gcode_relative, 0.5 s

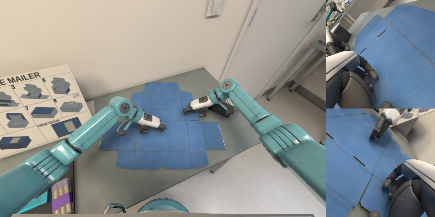R 545 -157 2, 1 10 -100, 5 99 10, 31, tips 16 15 107, 16 78 108, 6 44 74. L 451 49 -1, 1 0 -100, -10 99 0, 30, tips 16 -16 107, 16 -77 107, 6 -44 74. Base. Head 0 52. Camera 138 0 582, 62 0 -79, 0 -100 0

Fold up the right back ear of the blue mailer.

T1 G91 G1 X-0.4 Y2.2 Z16.0 A0.0 B0.0 C0.0 S29.0
T1 M100 (thumb) -0.5 1.4 -0.2
T2 G91 G1 X-0.1 Y-0.4 Z-0.8 A0.0 B0.0 C0.0 S31.8
